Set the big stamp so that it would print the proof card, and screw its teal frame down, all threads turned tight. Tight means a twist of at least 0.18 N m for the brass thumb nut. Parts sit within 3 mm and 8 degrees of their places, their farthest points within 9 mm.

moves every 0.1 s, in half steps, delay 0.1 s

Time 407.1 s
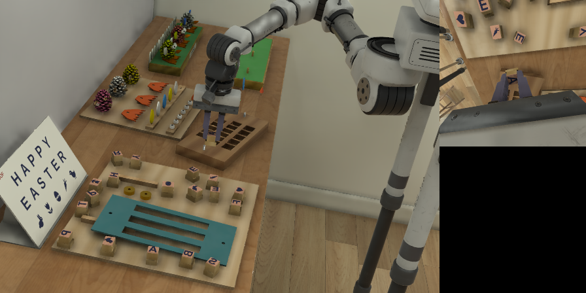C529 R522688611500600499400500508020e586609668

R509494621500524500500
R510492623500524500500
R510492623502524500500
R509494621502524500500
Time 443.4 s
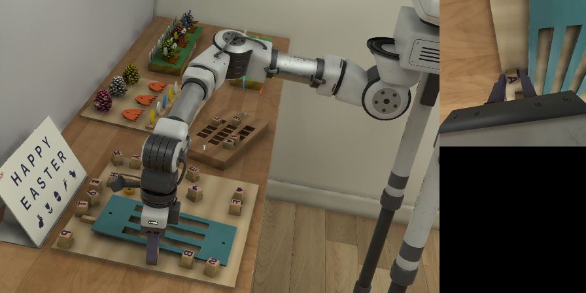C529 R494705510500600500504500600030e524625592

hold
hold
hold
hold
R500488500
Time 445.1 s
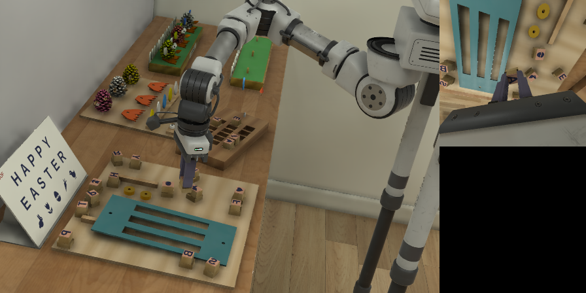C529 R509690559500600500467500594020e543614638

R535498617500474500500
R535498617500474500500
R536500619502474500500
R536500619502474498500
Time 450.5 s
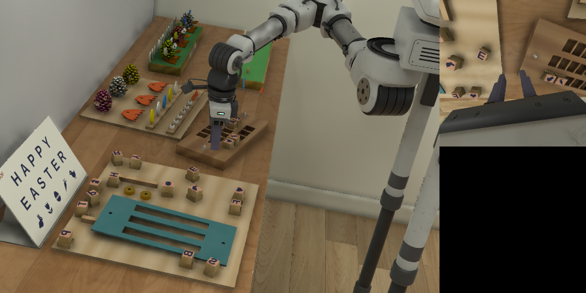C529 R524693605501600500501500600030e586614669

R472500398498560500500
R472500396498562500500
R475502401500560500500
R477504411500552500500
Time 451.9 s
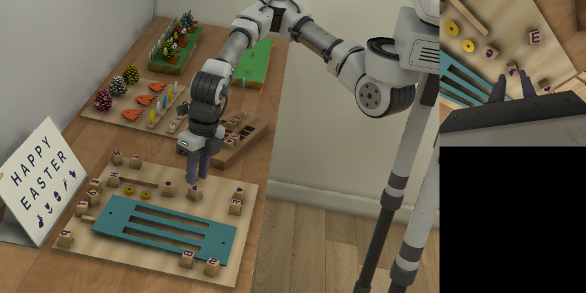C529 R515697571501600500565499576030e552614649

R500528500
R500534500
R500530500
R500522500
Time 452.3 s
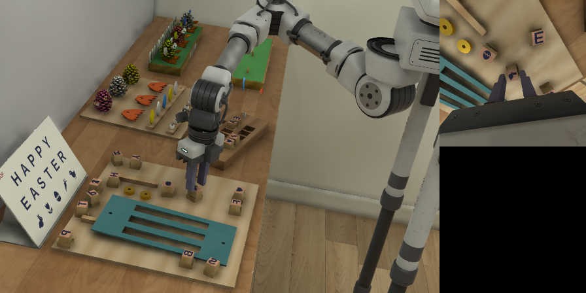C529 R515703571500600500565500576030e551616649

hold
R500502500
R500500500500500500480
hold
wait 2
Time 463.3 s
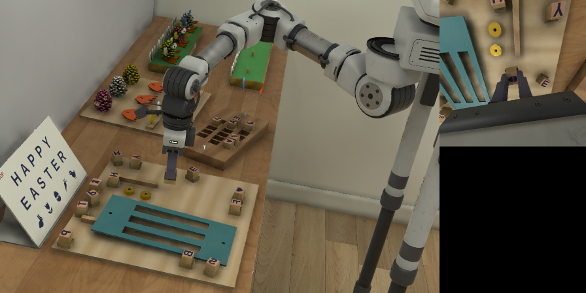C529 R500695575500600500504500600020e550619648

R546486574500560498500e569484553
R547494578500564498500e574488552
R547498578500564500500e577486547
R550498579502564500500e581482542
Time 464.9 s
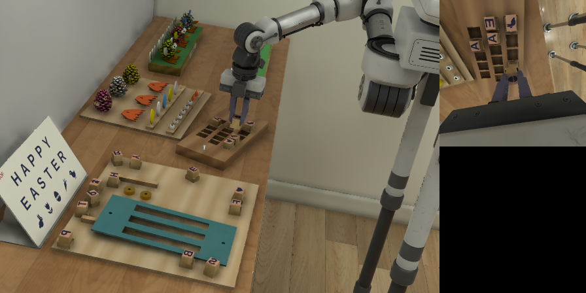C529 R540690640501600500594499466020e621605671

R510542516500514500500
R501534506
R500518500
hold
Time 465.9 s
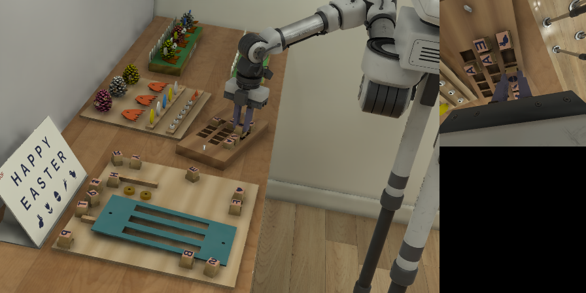C529 R543698645500600499589499454020e624609672

R498522500
R498528500
R500524500
R500514498
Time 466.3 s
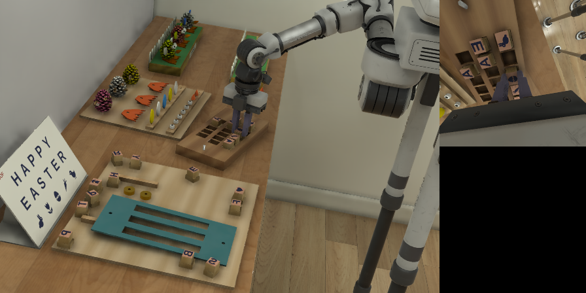C529 R543703645500600499589499454020e622612673

hold
hold
R500502500500500500510
hold
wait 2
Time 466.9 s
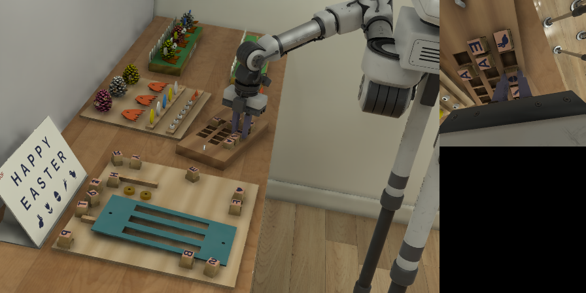C529 R543704645500600500589499454020e622612673

hold
hold
R500492500
R500480500
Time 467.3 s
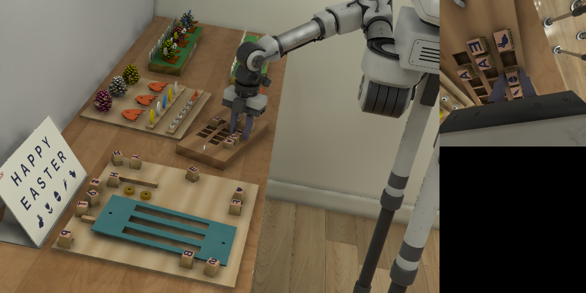C529 R543704645500600500589499454030e622612673

R499464494500498500500
R498448482500494500500
R495450456500486500500
R490472422500476500500
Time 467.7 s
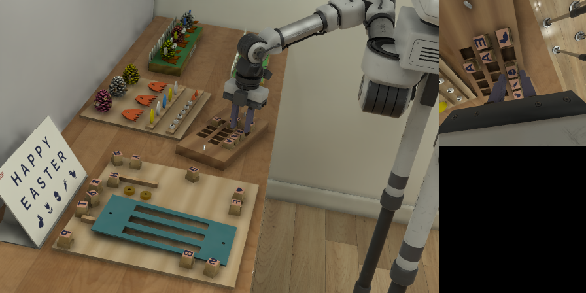C529 R543697643500600500590500456030e623608672

R485492399500468500500
R484500387500464500500
R483500381500462500500
R485500381498464500500e397508489
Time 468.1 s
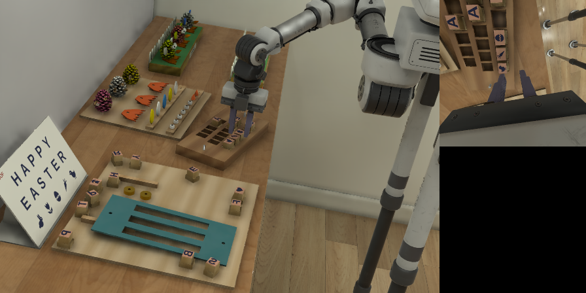C529 R540693623500600500597500477030e610605671

R485502381498464498500e390512484
R485502382498462498500e384510472
R485500383500462500500e381508460
R485500381500462500500
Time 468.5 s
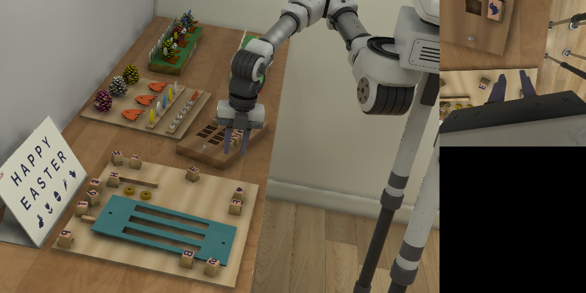C529 R537693597501600500600499505030e586606667

R485500381498462500500
R485500381498462500500
R483500381498464500500
R483500383500464500500
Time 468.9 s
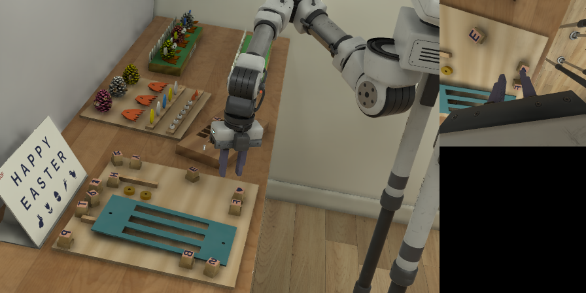C529 R534693572501600500594499534030e560608654

R485502383500462500500
R485502383498462500500e420524401
R485500381498462500500
R485500381498462502500
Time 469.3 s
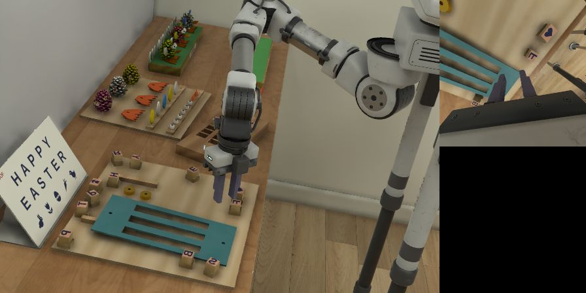C529 R530693546501600501581499559030e540612632

R485500383500464502500
R483500383500464500500
R485502393498466500500
R489504410498470500500
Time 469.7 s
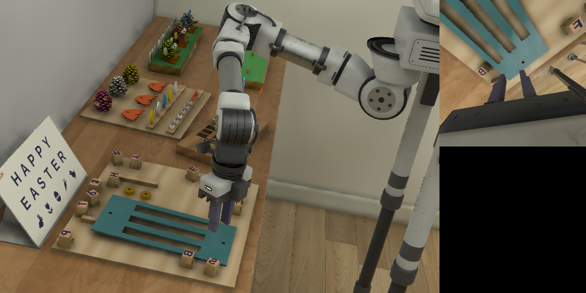C529 R527693520501600501561499579030e528615607

R493510438498480500500
R495520468498490500500
R498520490
R498510498
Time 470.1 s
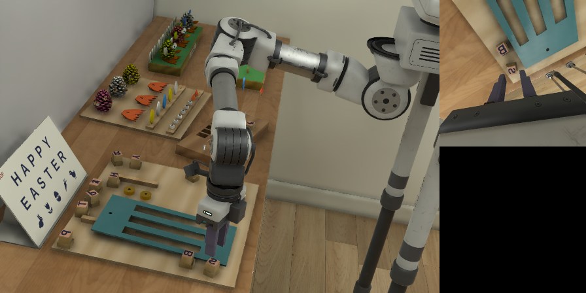C529 R525696506501600500547499588030e525619594

hold
hold
hold
hold
R502508500
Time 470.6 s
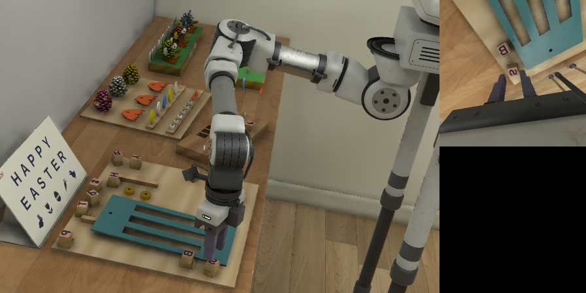C529 R525697505500600500547500588030e525620594

R502516500500502502500
R502528500500504502500
R500534500
R500530500
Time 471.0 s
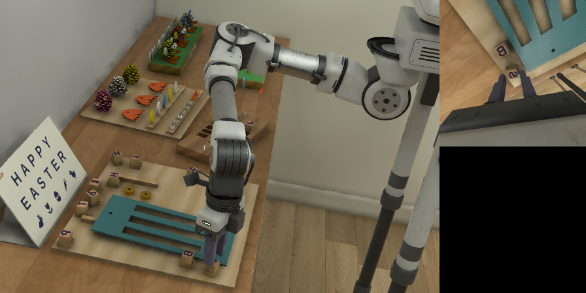C529 R525702505500600500549500587030e525621593

R500520500
R500510502
hold
R500500500
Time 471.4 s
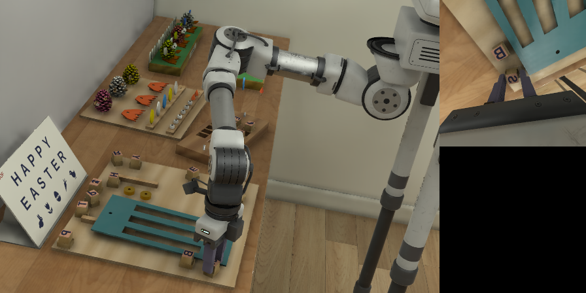C529 R525705505500600500549500587030e524623593

R500500500500500500480
hold
hold
hold
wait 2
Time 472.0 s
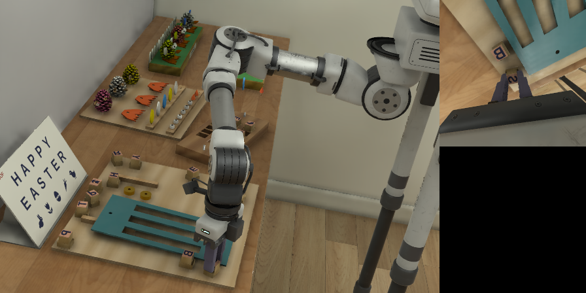C529 R525705505500600500549500587020e524623593

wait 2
R500486500
R500468502
R502444518500494500500
R502432540500488498500
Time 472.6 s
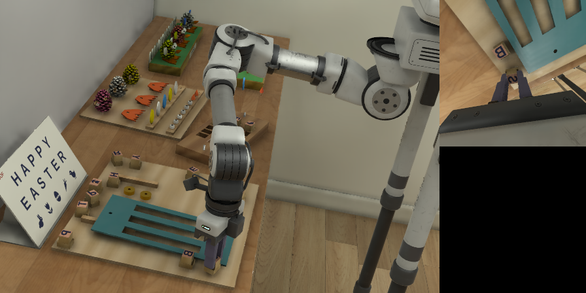C529 R525702506499600500549500587020e525621593

R506446576502476498500e517476582
R508470607502466500500
R508488623500462500500
R509496627500460500500
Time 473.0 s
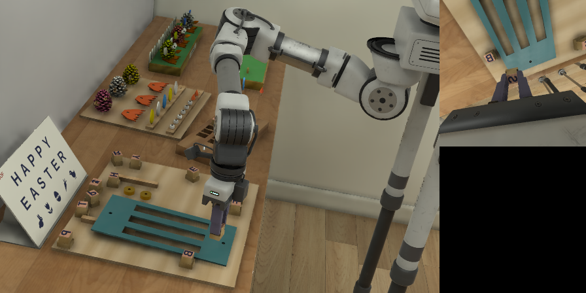C529 R526691521500600500534500594020e529616610

R509500629502460500500
R509500627502460500500
R509500627502462498500
R511500627502462498500
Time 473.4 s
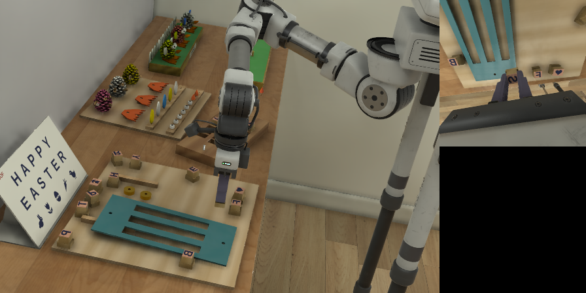C529 R528690549500600500504500600020e542614637

R511500629500460500500
R509498629500460500500
R509498627502460500500e616512582
R509500627502460500500
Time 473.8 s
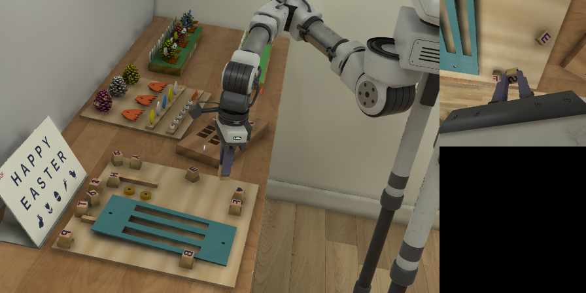C529 R530690577500600499475501597020e564615659

R509500627502460500500
R509498627502460500500
R509498627500460500500
R509500627500458500500
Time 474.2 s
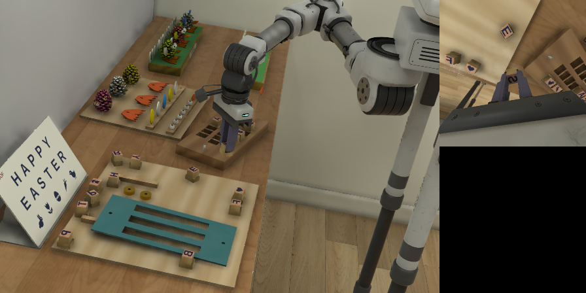C529 R532690604500600500447500585020e591617672

R509500627502458500500
R509498627502460500500
R510498625500460500500
R508502617500462500500
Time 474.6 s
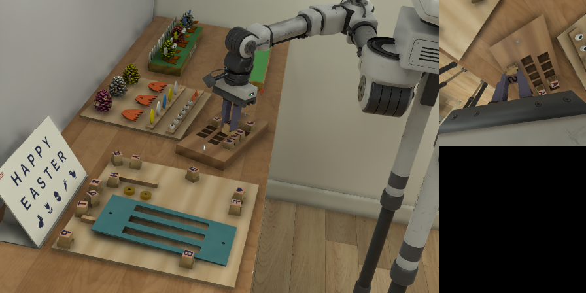C529 R534690632500600500424500565020e612619675

R507520592502470500500
R505538560502480500500
R500540529e505530503
R500534508
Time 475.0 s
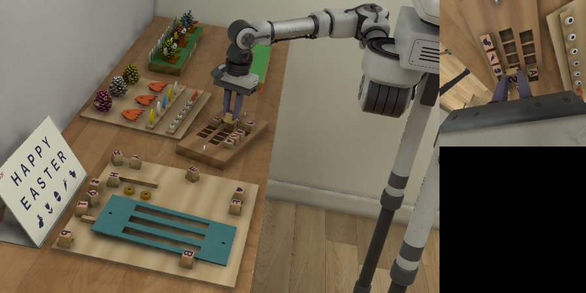C529 R535694652500600499412501547020e622623675

R500520500
hold
hold
hold
R500500500500498500500
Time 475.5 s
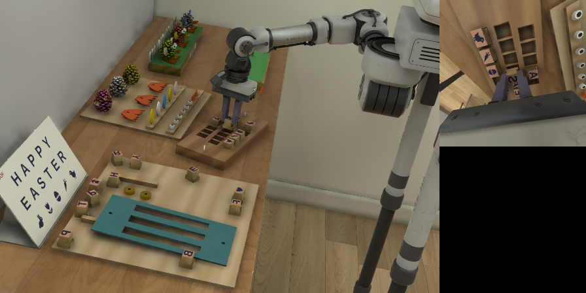C529 R535698653500600500411500546020e622626676

hold
hold
R498506498
R496514499
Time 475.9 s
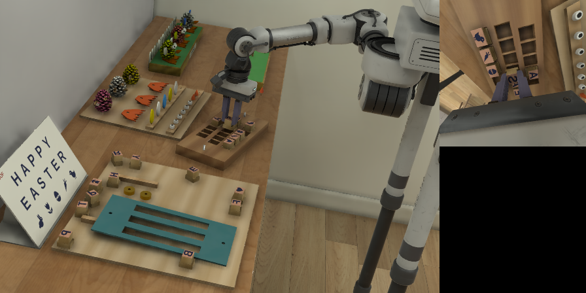C529 R535698653500600500411500545020e622626676

R498520498
R500522500
R500518500
R500514500
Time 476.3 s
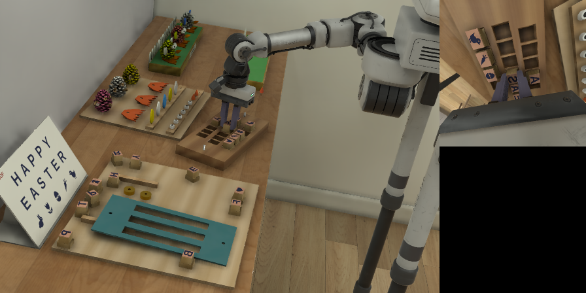C529 R535703653500600500411500545020e621628676

R500508500
R500504500
hold
hold
R500500500
hold
hold
hold
R500500500500500500510
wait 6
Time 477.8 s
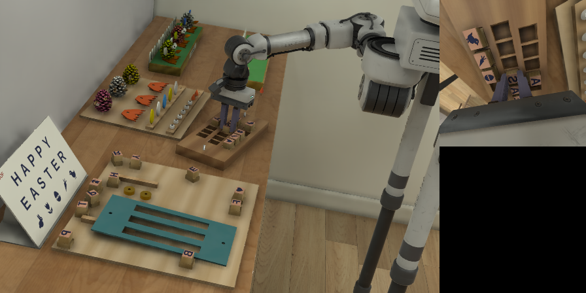C529 R535704653500600500411500545020e621629676

hold
hold
hold
R500496500
R500484500
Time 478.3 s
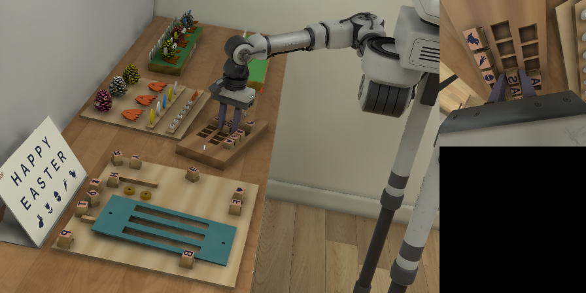C529 R535704653500600500411500545030e621629676

R499468496
R494450483
R485450460500504500500
R472470428500508500500
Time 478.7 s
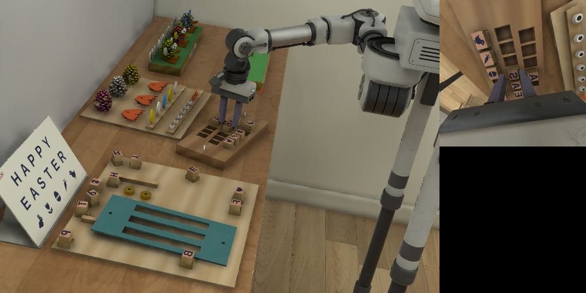C529 R534697651500600500411500545030e620625676

R463490404500512500500
R460498390500514500500
R459500386500514500500
R459502384500514500500
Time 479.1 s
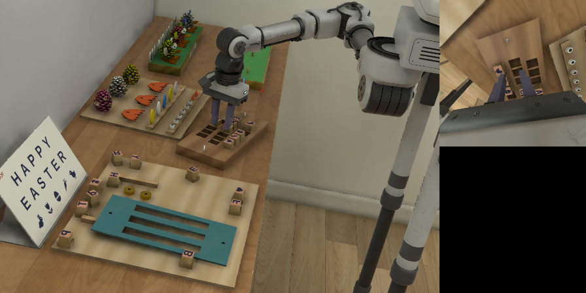C529 R527693632500600500415500553030e606623675

R457502384498514500500
R457502386498514500500e391510466
R461502392500512500500
R466504407500510500500
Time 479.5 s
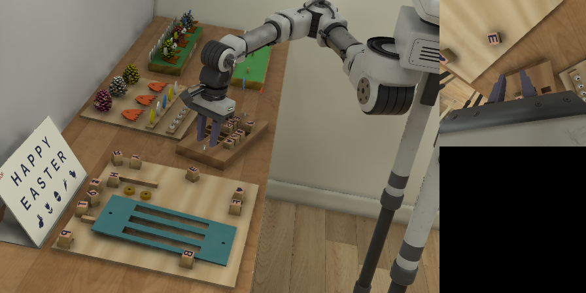C529 R518693607501600500421500561030e582623670

R475510430498508500500
R486518462498506502500
R495520487
R499512496
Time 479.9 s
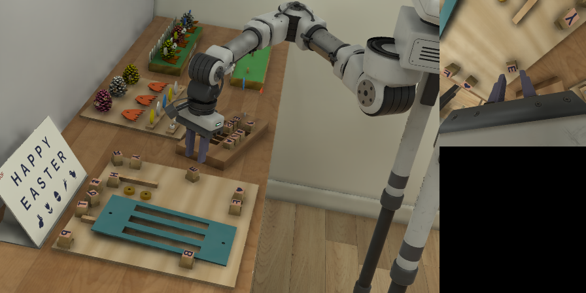C529 R513696592500600500425500566030e567624663

hold
hold
hold
hold
R500508500
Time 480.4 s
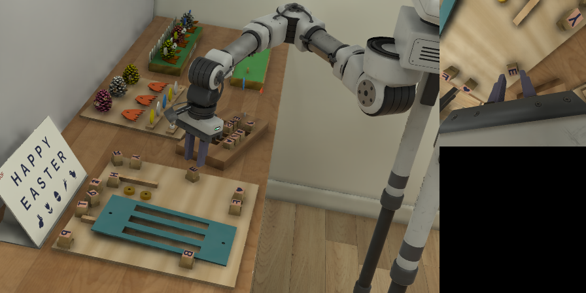C529 R513697591500600500425500566030e567625663

R500518500500498500500
R500528500
R500534502
R500530502
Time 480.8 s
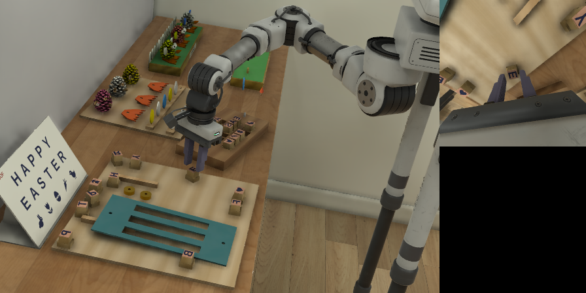C529 R513702592500600500425500566030e567627663

R500520500
R500510500
hold
hold
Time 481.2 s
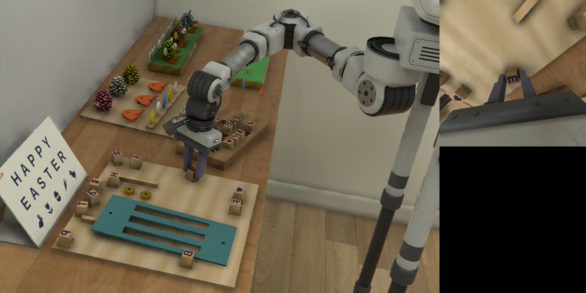C529 R513706592500600500425500566030e566629663

R500500500500500500480
hold
hold
hold
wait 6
